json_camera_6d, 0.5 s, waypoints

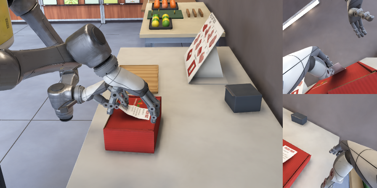R -26 48 887, -2 83 56, 99 10 -11, 104, tips 9 -10 133, 25 108 136, 6 113 135, -11 113 132. L -62 36 1110, 84 54 12, -54 77 32, 0, tips 17 -44 134, 24 -55 135, 6 -57 135, -12 -56 130. Base. Camera 627, -3 -90 -43
{"right": {"position": [-0.026, 0.048, 0.887], "rotation": [0.149, -0.548, 0.823, 0.989, 0.102, -0.110], "gripper": 0.104, "thumb": [0.009, -0.010, 0.133], "index": [0.025, 0.108, 0.136], "middle": [0.006, 0.113, 0.135], "ring": [-0.011, 0.113, 0.132]}, "left": {"position": [-0.062, 0.036, 1.110], "rotation": [-0.080, 0.337, -0.938, -0.544, 0.774, 0.324], "gripper": 0.000, "thumb": [0.017, -0.044, 0.134], "index": [0.024, -0.055, 0.135], "middle": [0.006, -0.057, 0.135], "ring": [-0.012, -0.056, 0.130]}, "base": [0.000, 0.000, 0.000]}

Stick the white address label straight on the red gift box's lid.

{"right": {"position": [-0.026, 0.048, 0.886], "rotation": [0.148, -0.548, 0.823, 0.989, 0.103, -0.109], "gripper": 0.103, "thumb": [0.009, -0.011, 0.133], "index": [0.025, 0.113, 0.135], "middle": [0.007, 0.113, 0.136], "ring": [-0.011, 0.113, 0.132]}, "left": {"position": [-0.065, 0.042, 1.113], "rotation": [-0.076, 0.342, -0.937, -0.574, 0.753, 0.321], "gripper": 0.000, "thumb": [0.012, -0.055, 0.130], "index": [0.024, -0.049, 0.132], "middle": [0.006, -0.054, 0.133], "ring": [-0.012, -0.056, 0.130]}, "base": [0.000, 0.000, 0.000]}
